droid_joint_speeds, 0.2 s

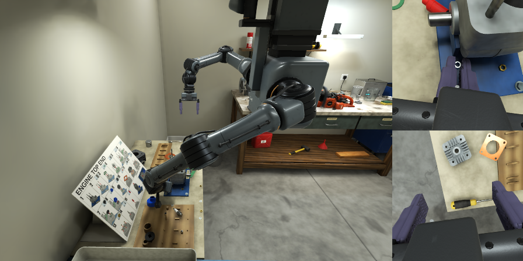R joints 124 71 -127 120 -69 17 48, 399 -325 301, 0 27 -96, 100 0 0, 94. L joints 71 19 -125 59 -17 40 43, 499 47 27, -20 -68 -71, -96 28 0, 8. Torso joints 721. Base. Camera 354 830 772, 0 -89 -46, -100 0 0

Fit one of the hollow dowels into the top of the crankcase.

[0.00, 0.00, 0.00, 0.00, 0.00, 0.00, 0.00, 0.00, 0.04, 0.03, 0.00, 0.04, -0.02, 0.00, 0.00, 0.94, 0.001, 0.000, 0.000, 0.00]
